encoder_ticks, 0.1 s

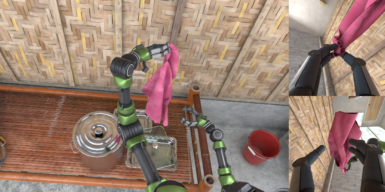R joints -11 21 84 82 -29 -158, 691 76 463, 17 96 20, -98 17 1, 60, tips 0 -39 146, 12 38 147, -12 38 147. L joints 27 84 84 54 -94 -77, 670 269 1023, 42 -90 9, 84 35 -42, 0, tips 0 6 146, 12 -7 148, -12 -6 147. Torso joints 448. Camera -176 384 1783, 60 -3 -80, 4 -100 7
1928,2283,3000,2981,1721,246,60,0,-39,146,12,38,147,-12,38,147,2359,3002,3005,2666,973,1170,0,0,6,146,12,-7,148,-12,-6,147,448

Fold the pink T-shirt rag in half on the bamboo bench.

1928,2283,3000,2981,1721,246,60,0,-39,146,12,38,147,-12,39,147,2359,3002,3006,2666,973,1171,0,0,-25,126,12,20,133,-12,19,133,448
